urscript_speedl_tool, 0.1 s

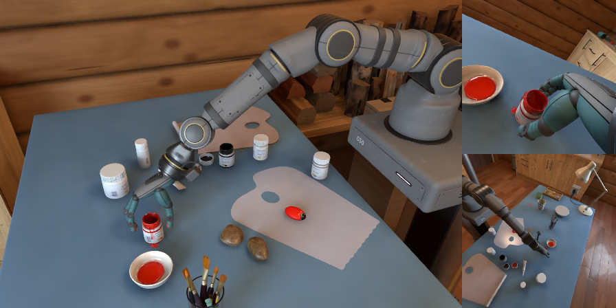R -166 562 545, 3 93 -35, -100 0 -8, 61, tips 13 3 104, 18 76 105, 4 76 105. Camera 1346, 0 57 82, 100 0 0

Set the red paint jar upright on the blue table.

speedl(in_tool([0.000, 0.000, -0.194, 0.00, 0.00, 0.00]), a=5)
rq_move(59)
set_thumb([0.000, 0.000, 0.000])
set_index([0.000, 0.000, 0.000])
set_middle([0.000, 0.000, 0.000])
